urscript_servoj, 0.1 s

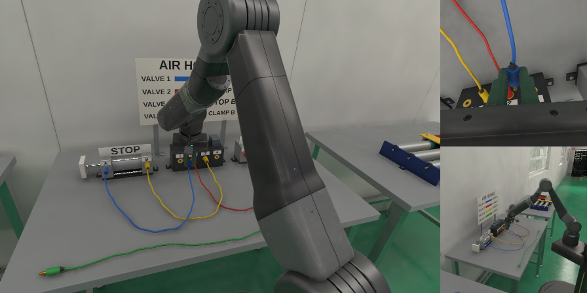R joints -43 46 81 -10 40 34, 555 341 947, 25 7 -97, -29 96 0, 15. Torso joints 498. Base. Camera -175 147 1423, 87 11 -47, 16 -98 7
servoj([-0.7535, 0.8092, 1.4075, -0.1813, 0.6976, 0.5859])
rq_move(221)
set_torso([0.498])
set_base([0.000, 0.000, 0.0000])

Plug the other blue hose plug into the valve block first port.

servoj([-0.7562, 0.8658, 1.3341, -0.1338, 0.6993, 0.4387])
rq_move(254)
set_base([0.000, 0.000, 0.0001])
